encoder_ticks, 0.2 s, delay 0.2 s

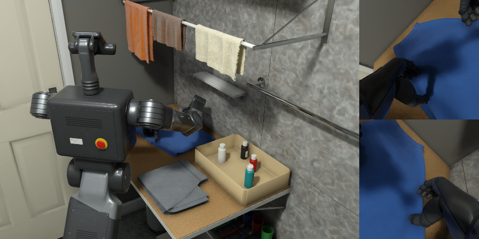R joints 55 21 -32 40 65 -60 -49, 642 -241 818, 1 0 -100, 71 70 0, 55, tips 15 11 124, 21 82 125, 4 81 125, -13 83 121, -27 84 109. L joints 57 -11 -80 63 16 -97 103, 491 -92 818, 1 0 -100, -83 -55 -1, 55, tips 15 -12 124, 20 -82 125, 4 -83 125, -12 -83 121, -27 -84 109. Torso joints 331. Base. Camera -1120 -567 1806, 87 18 -46, 19 -98 -1
2673,2283,1679,2508,2783,1360,1485,55,15,11,124,21,82,125,4,81,125,-13,83,121,-27,84,109,2693,1927,1137,2760,2235,946,3220,55,15,-12,124,20,-82,125,4,-83,125,-12,-83,121,-27,-84,109,331,0,0,2048

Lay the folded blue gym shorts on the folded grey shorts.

2674,2280,1679,2498,2784,1362,1480,37,15,17,124,21,77,125,4,76,125,-13,78,121,-27,80,109,2691,1926,1136,2755,2237,950,3218,38,15,-17,124,21,-77,125,4,-78,126,-13,-78,121,-27,-80,109,331,0,0,2048
